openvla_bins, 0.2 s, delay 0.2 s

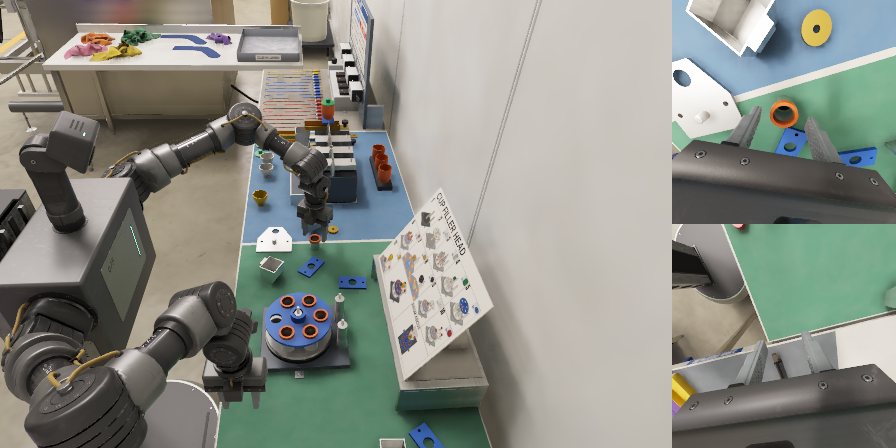R -189 353 900, -3 77 63, 100 1 4, 48. L -72 36 1530, -3 77 64, 90 30 -31, 62. Base. Camera 1869, 3 -77 -64

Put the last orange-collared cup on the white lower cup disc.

128 128 128 128 128 128 112 128 129 129 128 128 128 143 128 128 128
